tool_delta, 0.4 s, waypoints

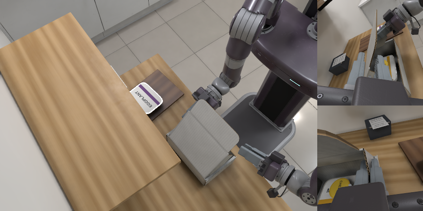R 53 1054 458, -74 29 -60, -62 3 78, 7. L 231 953 296, -74 23 63, 59 67 45, 22. Base. Camera 1194, -5 90 44, 100 5 0

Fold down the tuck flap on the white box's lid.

R500500501500500501499 L508504549502498498494 B500500500
